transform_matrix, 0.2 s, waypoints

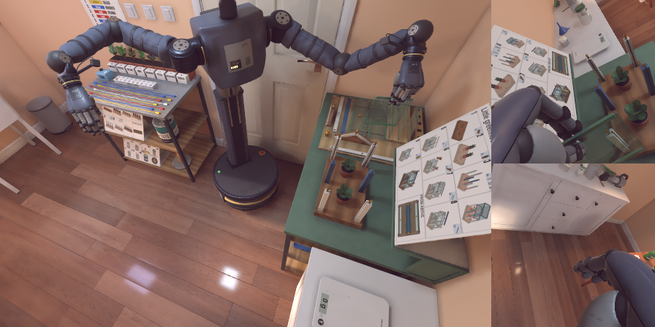R 161 -621 357, 0 0 -100, 100 0 0, 96, tips 15 -12 123, 21 106 124, 4 106 125, -13 107 122, -28 104 102. L 619 380 343, -1 -9 -100, -81 59 -5, 0, tips 14 -40 124, 23 -52 125, 6 -53 125, -10 -43 56, -22 -42 50. Base. Camera 1031 -376 913, -58 22 -79, 44 89 -8
right matrix: -0.002 1.000 -0.002 0.161 1.000 0.002 -0.001 -0.621 -0.001 -0.002 -1.000 0.357; gripper: 0.096; thumb: 0.015 -0.012 0.123; index: 0.021 0.106 0.124; middle: 0.004 0.106 0.125; ring: -0.013 0.107 0.122; little: -0.028 0.104 0.102
left matrix: -0.588 -0.809 -0.007 0.619 -0.805 0.587 -0.088 0.380 0.075 -0.046 -0.996 0.343; gripper: 0.000; thumb: 0.014 -0.040 0.124; index: 0.023 -0.052 0.125; middle: 0.006 -0.053 0.125; ring: -0.010 -0.043 0.056; little: -0.022 -0.042 0.050
base: 0.000 0.000 0.000

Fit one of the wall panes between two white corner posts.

right matrix: -0.002 1.000 -0.002 0.160 1.000 0.002 0.000 -0.620 0.000 -0.002 -1.000 0.358
left matrix: -0.673 -0.740 -0.012 0.616 -0.735 0.671 -0.096 0.328 0.079 -0.056 -0.995 0.340; thumb: 0.016 -0.056 0.118; index: 0.021 -0.043 0.122; middle: 0.006 -0.045 0.121; ring: -0.010 -0.042 0.056; little: -0.021 -0.041 0.051
